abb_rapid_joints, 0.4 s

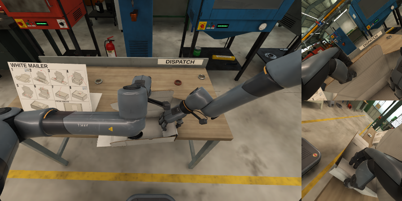R joints 102 51 -146 108 23 19 44, 455 -102 869, 2 -4 -100, -9 100 -4, 45, tips 17 15 124, 26 78 124, 6 76 124, -15 78 121. L joints 51 48 -70 135 7 -92 87, 500 18 1064, 33 -2 -94, -94 5 -33, 0, tips 17 -38 123, 24 -52 125, 6 -50 124, -13 -48 120. Torso joints 715. Base. Head 0 50. Camera 126 0 1466, 64 0 -77, 0 -100 0
T_ROB_R: MoveAbsJ [101.7,50.8,-145.7,107.5,22.9,19.3,43.5], vmax, fine, tool0;
T_ROB_R: g_MoveTo 44.8;
T_ROB_R: Set_thumb [16.9,15.4,123.5];
T_ROB_R: Set_index [26.4,77.6,124.2];
T_ROB_R: Set_middle [5.6,75.7,123.8];
T_ROB_R: Set_ring [-15.4,78.0,121.1];
T_ROB_L: MoveAbsJ [51.3,48.0,-69.9,134.9,7.1,-91.9,87.3], vmax, fine, tool0;
T_ROB_L: g_MoveTo 0.0;
T_ROB_L: Set_thumb [17.2,-37.5,122.6];
T_ROB_L: Set_index [23.9,-51.9,124.8];
T_ROB_L: Set_middle [5.6,-50.3,123.8];
T_ROB_L: Set_ring [-12.7,-48.4,119.8];
Set_torso [715.1];
Set_base [0.0,0.0,0.0];
Set_head [0.0,50.0];

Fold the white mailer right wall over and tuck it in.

T_ROB_R: MoveAbsJ [103.9,45.3,-146.7,105.5,11.6,15.2,59.6], vmax, fine, tool0;
T_ROB_R: g_MoveTo 46.1;
T_ROB_R: Set_thumb [16.9,15.1,123.6];
T_ROB_R: Set_index [26.3,77.8,124.2];
T_ROB_R: Set_middle [5.6,77.9,124.8];
T_ROB_R: Set_ring [-15.3,78.0,120.7];
T_ROB_L: MoveAbsJ [51.4,48.0,-69.8,134.6,7.5,-91.6,87.1], vmax, fine, tool0;
T_ROB_L: g_MoveTo 0.5;
T_ROB_L: Set_thumb [20.7,-62.8,111.3];
T_ROB_L: Set_index [22.8,-36.6,118.4];
T_ROB_L: Set_middle [5.6,-45.5,121.7];
T_ROB_L: Set_ring [-12.7,-46.2,118.7];
Set_torso [713.9];
